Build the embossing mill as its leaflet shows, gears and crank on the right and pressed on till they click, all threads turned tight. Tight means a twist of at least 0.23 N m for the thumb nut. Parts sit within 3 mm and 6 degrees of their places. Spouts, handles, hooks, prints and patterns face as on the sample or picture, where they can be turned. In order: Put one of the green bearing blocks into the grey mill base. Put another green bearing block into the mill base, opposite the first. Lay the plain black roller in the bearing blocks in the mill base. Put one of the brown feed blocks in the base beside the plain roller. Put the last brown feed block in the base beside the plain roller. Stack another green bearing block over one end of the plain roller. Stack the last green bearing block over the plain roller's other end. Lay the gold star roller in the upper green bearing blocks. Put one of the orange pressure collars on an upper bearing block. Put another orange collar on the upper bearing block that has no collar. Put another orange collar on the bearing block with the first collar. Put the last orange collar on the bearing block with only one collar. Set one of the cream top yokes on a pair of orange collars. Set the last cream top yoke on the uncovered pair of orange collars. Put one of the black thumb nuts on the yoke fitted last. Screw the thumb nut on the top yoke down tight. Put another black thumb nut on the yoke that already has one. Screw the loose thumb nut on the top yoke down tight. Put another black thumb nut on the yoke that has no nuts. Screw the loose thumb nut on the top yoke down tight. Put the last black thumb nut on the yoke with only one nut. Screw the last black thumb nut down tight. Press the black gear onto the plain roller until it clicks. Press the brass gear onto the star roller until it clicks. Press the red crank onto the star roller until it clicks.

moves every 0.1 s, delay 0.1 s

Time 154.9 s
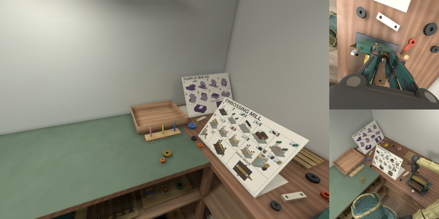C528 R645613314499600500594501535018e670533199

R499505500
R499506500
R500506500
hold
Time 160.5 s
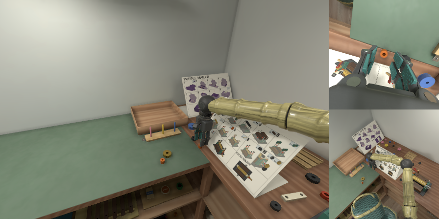C528 R554635410500600500461500592045e616551310

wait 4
R500504500
R501510500
R501515501
R500517501
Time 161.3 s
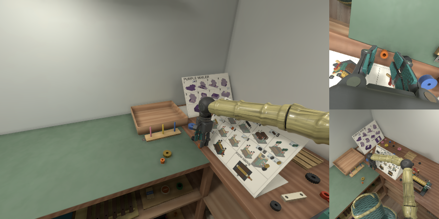C528 R555638410500600500461500592045e616552310

R499514500
R499509500
R500504500
hold
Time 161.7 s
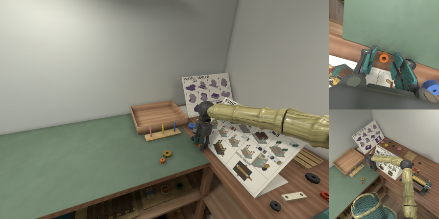C528 R554643410500600500461500592045e616555311

hold
R500499499500501500465
hold
hold
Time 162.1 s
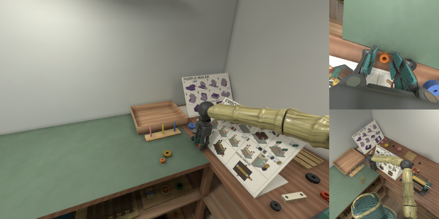C528 R555643410500600500462500592033e616556311

hold
hold
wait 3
R500497500
R501493498
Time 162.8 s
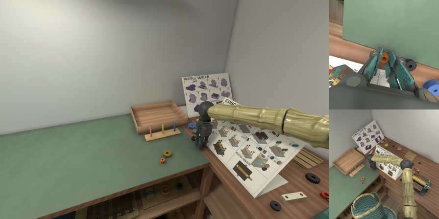C528 R555643410500600500462500592019e616555311

R504488493
R508484485
R514481475500501500500
R519480466500502500500
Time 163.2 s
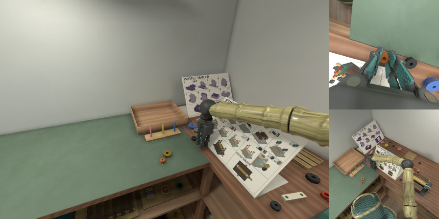C528 R556639407500600501462499592019e619552308

R523478459499504500500
R525479456499505500500
R526479455499505500500
R526479455499505500500
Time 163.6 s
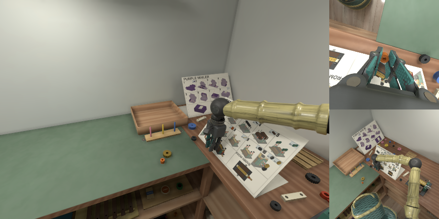C528 R565630391500600501467499594019e632543295

R527479456499505500500
R527479456499505500500
R528479456499506500500
R529479457499506500500
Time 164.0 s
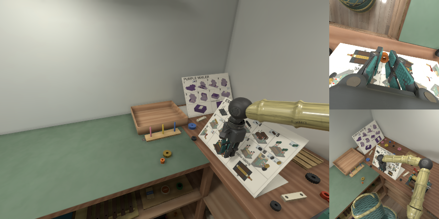C528 R577621371500600502474498596019e646535276

R530480458499505500500
R530481458498505500500
R532481458498506500500
R533481458499506500500
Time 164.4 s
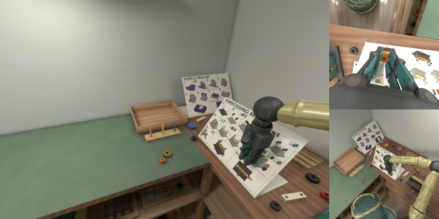C528 R589613353500600501481499598019e656530256

R534483459499505500500
R536484459499505500500
R537486460499506500500
R537488460499506500500
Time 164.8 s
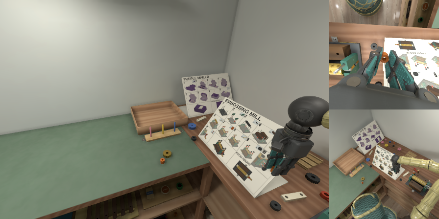C528 R604605336500600501489499599019e665529233

R538490460499505500500
R538492460499505500500
R538493460499506499500
R538494460499506499500
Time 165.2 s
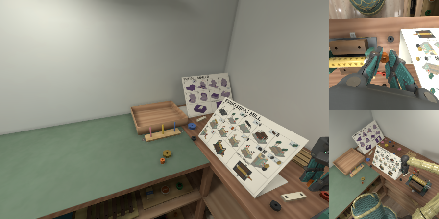C528 R620601318500600501497499600018e670532209

R538496460499505500500e507523446
R538497459499505500500e505526448
R539499458499506500500e502527449
R538499458499506499500
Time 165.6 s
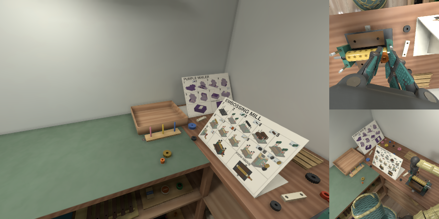C528 R636599301500600501506499600018e673542186

R537500458499505499500
R537501459499505500500
R536503460499504500500
R533504462499503500500
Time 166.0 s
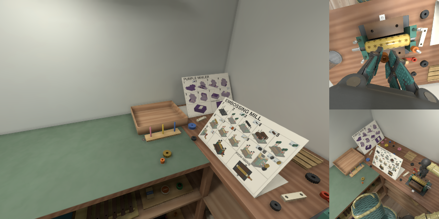C528 R652599283500600501513499599018e672554165

R526505469
R520506476499501499500
R513505486
R506503492
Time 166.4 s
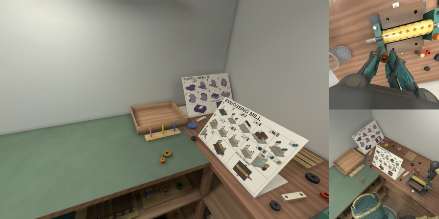C528 R663601270500600501516499599018e669565151

R502501497
hold
hold
hold
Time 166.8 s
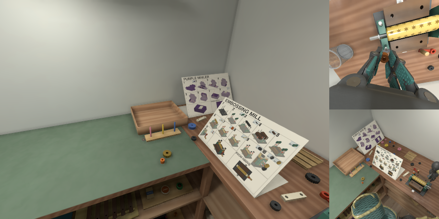C528 R665602267500600500516500599018e668567149

hold
hold
R499500501
hold
hold
R499499500
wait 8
R498500501
R496500501
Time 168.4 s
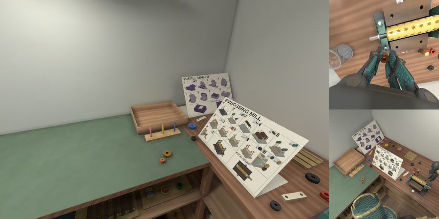C528 R665602268500600500516500599018e668567149

R494500501
R493500502
R494500502
R494501501
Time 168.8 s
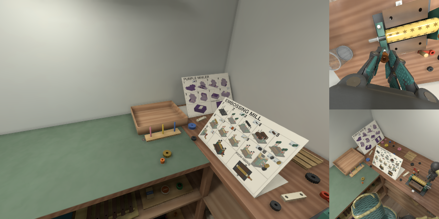C528 R663602268500600500516500599018e669567150

R494502501
R496503501
R499504501
R500505500
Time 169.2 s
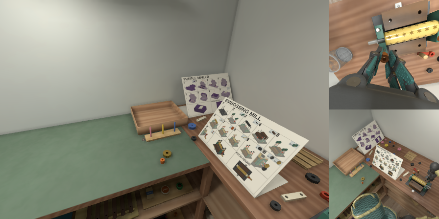C528 R661604269500600500516500599018e669566150

R501505500
R500505500499500499500
R498505501499500498500
R497505502499500497500
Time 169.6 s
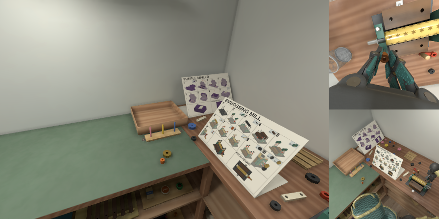C528 R661606269501600499516500599018e669567150

R497504501499500497500
R497504501499500498500
R498505501
R498506501500500500500
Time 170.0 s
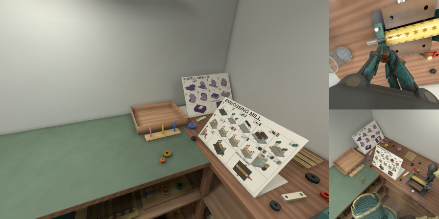C528 R661608269505600498517501599018e669566151

R498505501500500501500
R499504500501500503500
R500504500502500504500
R501505500502500503500
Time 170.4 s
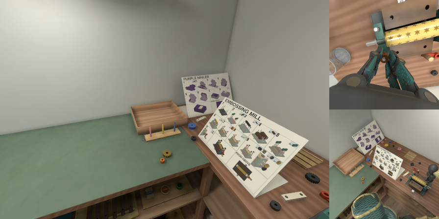C528 R661610269502600499517501599018e669567151

R500505500
R499505500
R499505500
R500506500
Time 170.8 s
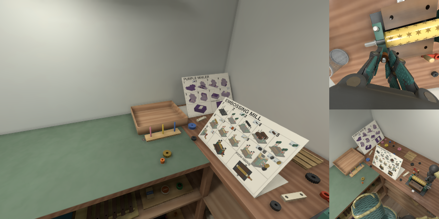C528 R661612268500600500517500599018e669569149

R500506500
R499505500
R499505501
R499505501
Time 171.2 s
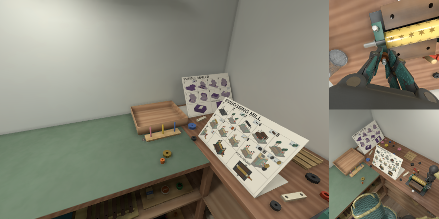C528 R661615268500600500517500599018e668570149

R500504500
hold
hold
R500500500
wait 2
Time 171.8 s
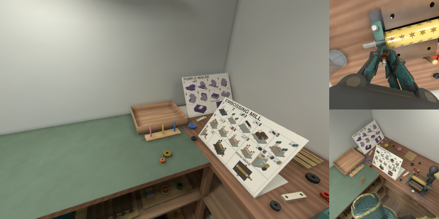C528 R661616268500600500517500599018e668570149

hold
hold
R499500500500500500516
hold
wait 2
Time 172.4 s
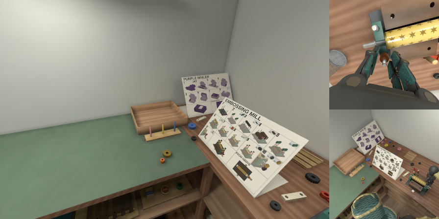C528 R661616268500600500517500599035e668570149

R500498501
R499494501
R499488500
R499481500
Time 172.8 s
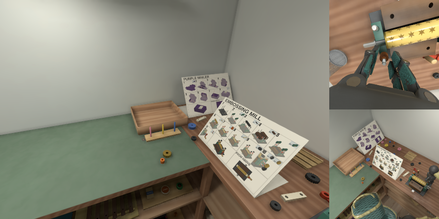C528 R661615268500600500517500599035e668570149

R497476502
R492476505
R485480509499500500510
R475485516
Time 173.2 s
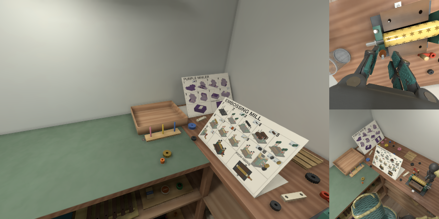C528 R658604270500600500517500599035e669565152

R466489522
R458491527
R455493529500498501500
R454496529500496501500
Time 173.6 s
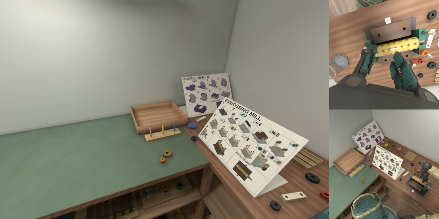C528 R644601279501600499516500599045e671555161

R454498529501495500500e502472542
R453499530501492500500e501472544
R453500530500490501500e499472547
R454502530500490501500e498475548
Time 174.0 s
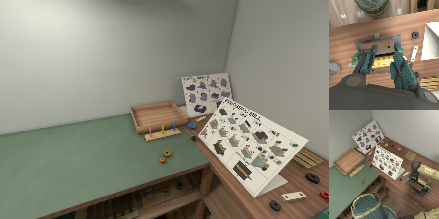C528 R625600292501600500507500600045e672542179

R454504530501490501500
R455505530501489501500
R455507530500489501500
R455510530500489501500
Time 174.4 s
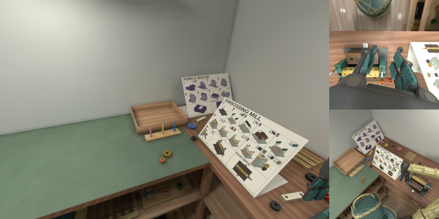C528 R605602305501600499491501600045e670531201

R455513530501489501500
R457515530501489501500
R459517530501490500500e486497556
R459520531501490500500
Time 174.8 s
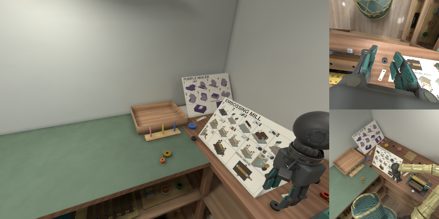C528 R587607317501600499475501597045e664524226

R460522531500489501500
R460522531500489501500
R460522531501489501500
R460520532501489501500
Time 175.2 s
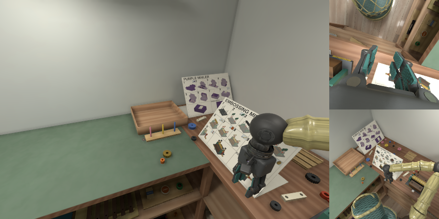C528 R568618332500600499459501591045e654525256

R460518532501489500500
R459516533501489500500
R458515533501489501500
R458513533501489501500
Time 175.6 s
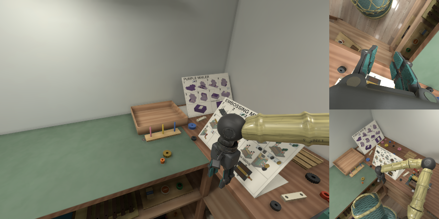C528 R552624344501600499446501584045e644527273

R459511532501490500500
R458509533501489500500
R457509533501489501500
R457508533501489501500
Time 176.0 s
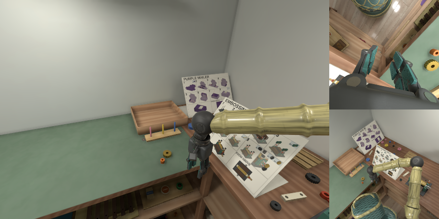C528 R534629357501600499433501575045e630532292

R457507533501490500500
R456506533501490500500
R457507532501491501500
R460507530501492501500
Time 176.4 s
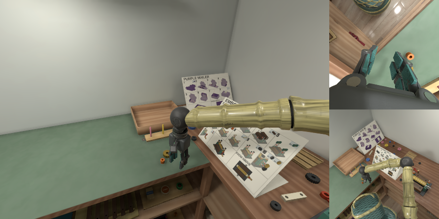C528 R516632371501600499423501564045e613538307

R465506527502494500500
R472506521502497500500
R480505515
R489504510
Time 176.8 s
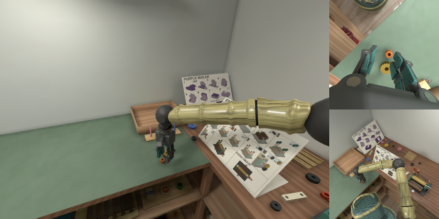C528 R501635382500600500419501558045e597544317

R495503505
R498501502
hold
hold
